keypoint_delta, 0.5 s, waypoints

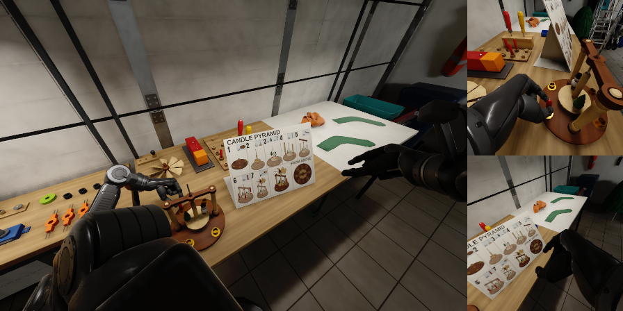R 290 270 280, -46 77 45, 70 0 71, 21, tips 15 21 124, 15 72 126, 6 44 75, -10 40 66, -21 39 59. L -220 526 358, 48 80 -36, -61 1 -79, 5, tips 15 -31 125, 16 -58 126, 6 -45 63, -10 -43 56, -22 -42 51. Base. Head 44 39. Camera 605, 0 64 77, 100 1 0

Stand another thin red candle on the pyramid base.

R500500500497500496503500503t500500500i500500500m500500500r500500500l500500500 L486474514495500493507500508t500508500i499490500m500501507r501503504l501502503 B500500500
